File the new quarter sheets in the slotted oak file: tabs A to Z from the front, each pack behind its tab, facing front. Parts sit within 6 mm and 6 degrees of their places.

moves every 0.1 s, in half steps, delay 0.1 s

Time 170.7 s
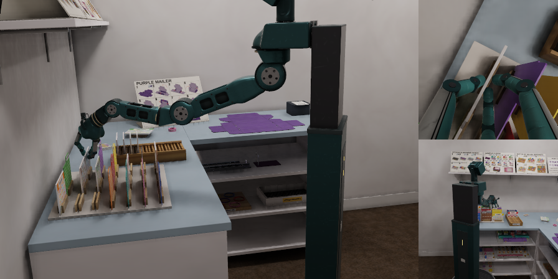C515 R373626679469590530595527515014t500486653i514508652m486508652e473581653

Rt500499499i496498500m505497500
Ri496497500m505497499
R500500500i496497500m506497499
Ri495497500m506497499
hold
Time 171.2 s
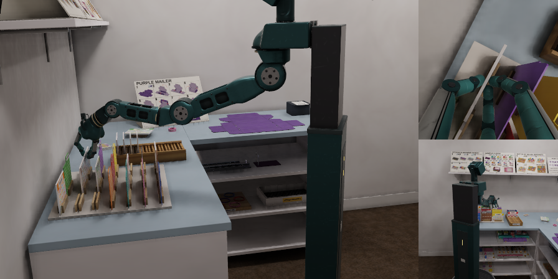C515 R373626679469590530595527515008t500484653i508505653m490506653e473581653

Rt500506498i494497497m507496496
Rt500516492i482490486m519489486
Rt500525485i472484474m530483474
R500496500t500528482i470483471m532482470
R498478499i470483472m531482471
R496456498m531482472
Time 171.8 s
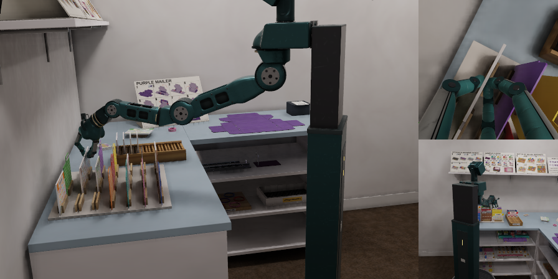C515 R374626679470591530595527515001t500485652i504502651m494504652e473581653

R496428498
R498406499
R498396499t500525485i471483473
R503398504
R509402518501500498500
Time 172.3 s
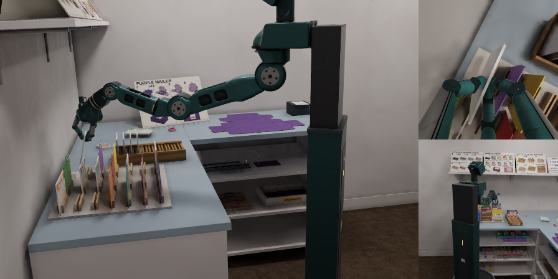C515 R373606679469590530595527515000t500487651i504502651m494503651e471575654

R517416536500500496500
R530442559500502491500
R544470580501504489500
R550486590501502489500
R553490589501502489500
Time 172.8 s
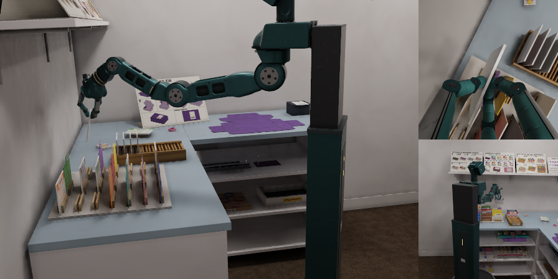C515 R380588691475592531597522514000t500487651i504502651m494503651e470566661

R557490584501502489500
R561492582502500488500
R562498580502498488500
R564500579503498490500
R568504577501498489500
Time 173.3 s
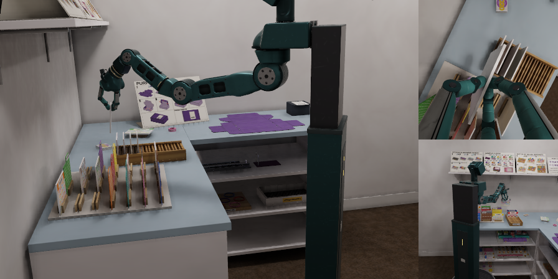C515 R396586714484593533598512514000t500487651i504502651m494503651e475567675

R571506576501498489500
R573506572501498489500
R574508566501498489500
R564508554502496492500
R550508542501496494500
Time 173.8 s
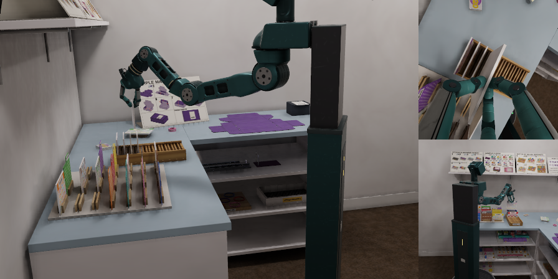C515 R415587734492594534599503517000t500487651i504502651m494503651e483571687

R527504521
hold
hold
hold
hold
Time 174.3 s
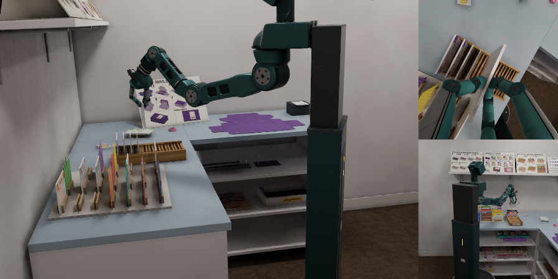C515 R422589740494594534598500519000t500487651i504502651m494503651e486572691

R498528499503506504500
R497560496503512506500
R498580495
R497586496
R500586500
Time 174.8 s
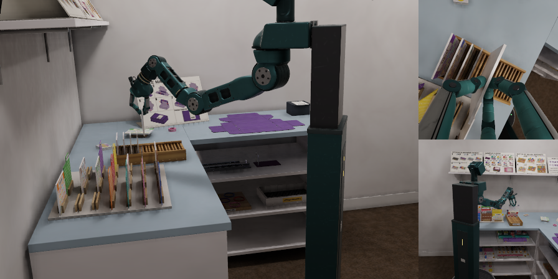C515 R422599739493593535599502513000t500487651i504502651m494503651e488581688

R502576501
R500554500
R501536498
R501530498
R500530500
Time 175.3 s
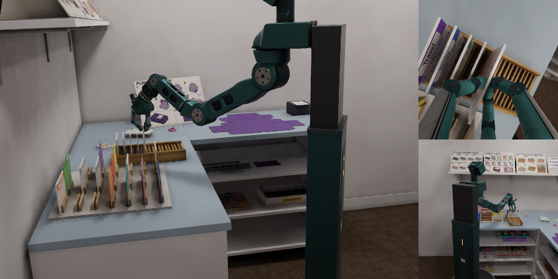C515 R422617739493593536599502513000t500487651i504502651m494503651e491591685

R500528500
R500526500
R500516500
hold
hold
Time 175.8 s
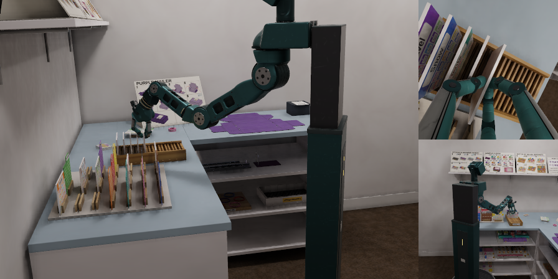C515 R422624739493593536599502513000t500487651i504502651m494503651e493594684

R500500500t500519489i477487481m524486481
R500502500t500507497i491495495m509495495
R500504500t500499500i501500500m499500500
R501504498t500499500
Rt500499499i501501499m499501499
R500496500t500499499i501501499m499501499
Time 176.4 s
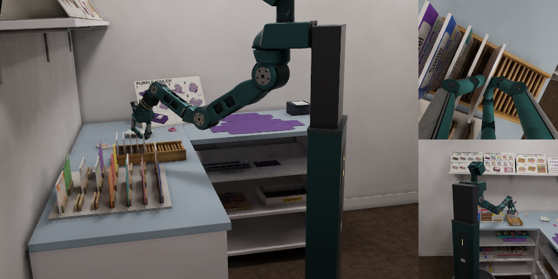C515 R422625739493593536599502513005t500484652i506503652m492505652e493594684

R500474500t500495500i506503500m495503500
R501446498500502500500t500487500i514508501m489507500
R502424492497504501500i515509501m488507500
R504418480492506498500t500494501i511506501m491505501
R509442457484510496500t500501501
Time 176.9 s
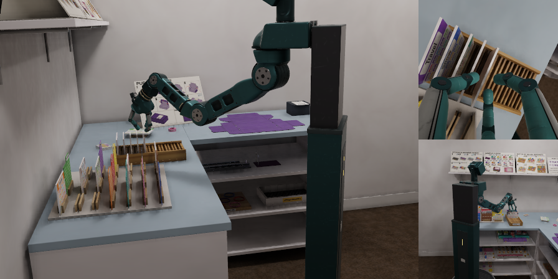C515 R422612738494594534599503511031t500472652i519511652m481511652e491590685

R513474441478516495500
R514498444478516495500t500502500
R512508456481514497500
R508510477
R502504492496502498500
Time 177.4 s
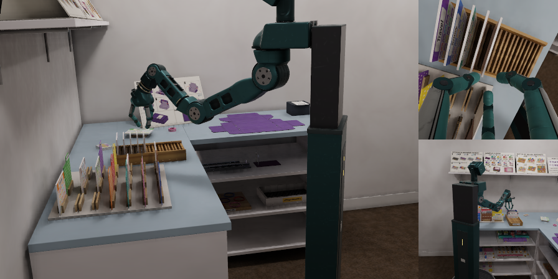C515 R425608725500598518600500499034t500474653i522513652m479512653e488588683

hold
hold
B499500501
B491500508
B476500520
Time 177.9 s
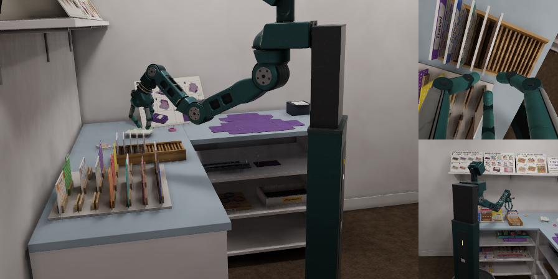C515 R425608724501598518600500499034t500474653i522513652m479512653e488588683

B461499533
R508490493 B452498541
B449498543
B454498538
B465499528
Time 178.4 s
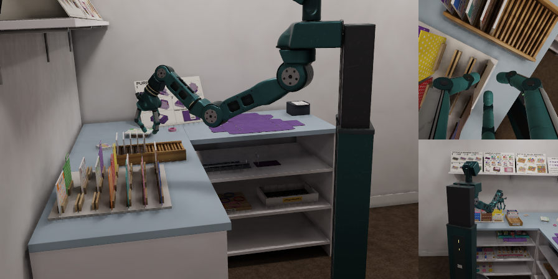C515 R437608696498598518599500512034t500474653i522513652m479512653e502588667

B481500514
R494506506
hold
hold
hold
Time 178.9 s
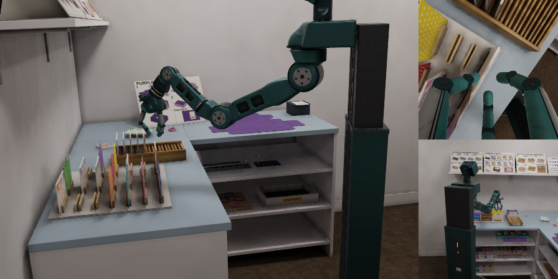C515 R440609690498598517599500516034t500474653i522513652m479512653e510588660

hold
hold
hold
R497506501t500501500m501499500
R502532501t500506500i496498500m505497500
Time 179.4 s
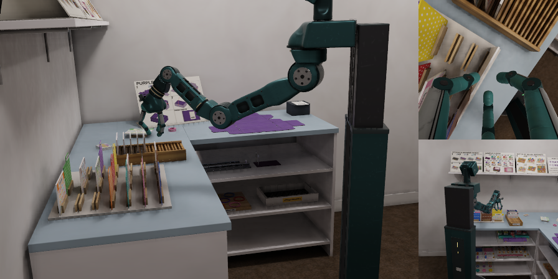C515 R441608690497598517599500516034t500474653i522513652m479512653e510588660

R504558502
R502562501t500506500i496498500m505497500
R497554501t500506500i496497500m505497500
R496538500t500506500i496498500m505497500
R498524499t500506500i496497500m505497500
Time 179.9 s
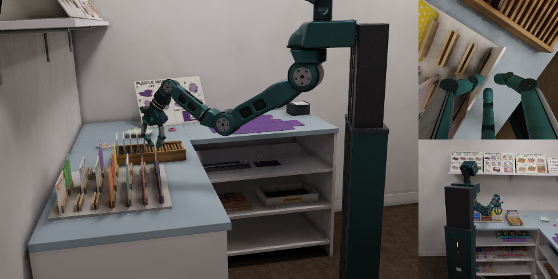C515 R441622690498598517599499516019t500483653i517510653m485509653e513594659

R498512499t500506500i495497500m505497500
R498506499t500506500m505497500
Rt500501499i495497500m501499499
Rt500500499i495497500
Ri494497500
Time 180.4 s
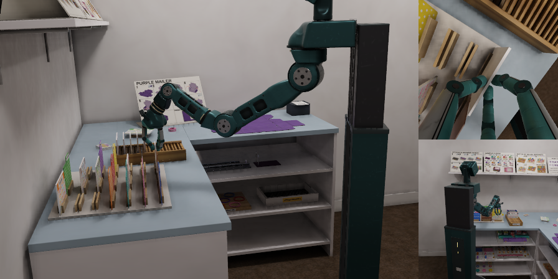C515 R440624690497598517599500516009t500487653i512507653m489506653e514596658

Ri494497499
Rt500502499i497498498m501499499
Rt500512494i486492490m513492492
Rt500522487i474485479m525486482
Rt500529481i468482472m530483475
Ri471483474m526485478
